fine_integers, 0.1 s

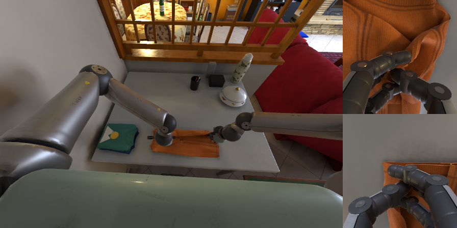R 436 -253 38, 36 0 -93, -93 -1 -36, 0, tips 0 4 139, 23 -6 142, 0 16 150, -23 -4 142. L 403 46 43, 37 0 -93, 93 1 37, 0, tips 0 -4 139, 23 5 142, 0 -17 150, -23 5 142. Base. Head 3 56. Camera 126 2 722, 56 3 -83, 5 -100 0
43555,-25319,3767,-20285,20189,-3761,0,0,439,13891,2303,-583,14165,0,1615,15014,-2303,-365,14236,40270,4566,4283,20065,20181,3835,0,0,-398,13921,2303,487,14179,0,-1665,14986,-2303,481,14207,0,0,0,536,9768

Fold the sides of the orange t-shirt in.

43116,-25326,3756,-20419,20495,-3448,0,0,-985,14472,2303,617,14665,0,615,14614,-2303,735,14635,39841,4566,4197,20269,20390,3487,0,0,1009,14492,2303,-713,14679,0,-565,14586,-2303,-819,14707,-2,0,-2,533,9768
